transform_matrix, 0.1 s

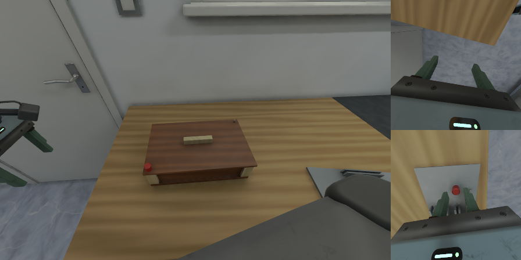R 128 -735 44, 0 1 -100, -97 22 0, 36. L 475 284 192, -1 1 -100, -97 23 1, 81. Base. Head -18 45. Camera 187 -25 484, 67 -22 -71, -31 -95 0
right matrix: -0.224 -0.975 0.001 0.128 -0.974 0.224 0.006 -0.735 -0.007 0.000 -1.000 0.044; gripper: 0.036
left matrix: -0.230 -0.973 -0.008 0.475 -0.973 0.230 0.005 0.284 -0.003 0.009 -1.000 0.192; gripper: 0.081
base: 0.000 0.000 0.000
head: -0.315 0.788

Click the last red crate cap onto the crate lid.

right matrix: -0.224 -0.975 0.003 0.128 -0.975 0.224 0.006 -0.735 -0.006 -0.001 -1.000 0.030; gripper: 0.032
left matrix: -0.230 -0.973 -0.008 0.475 -0.973 0.230 0.005 0.284 -0.003 0.009 -1.000 0.191
